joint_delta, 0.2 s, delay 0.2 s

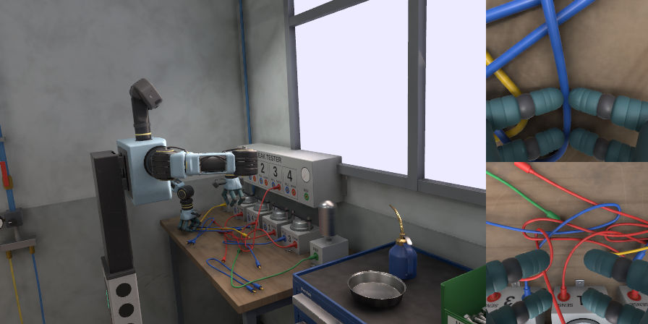R joints 87 28 -94 109 86 -86 -8, 399 -43 201, -1 0 -100, 1 100 0, 23, tips 18 -20 109, 19 20 109, -19 20 109, -19 -20 109. L joints 33 77 -81 119 52 -57 78, 293 315 -8, 0 -1 -100, -90 -43 0, 2, tips 19 8 109, 19 -10 109, -19 -10 108, -19 9 108. Torso joints 825. Base. Camera -234 -1498 674, 42 89 -17, 89 -44 -7

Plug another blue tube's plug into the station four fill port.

R500498500497501499499499t500500500i500501500m500500500r500500500 L499495498492500501498501t500499500i500500501m500505501r500495501 B500500500
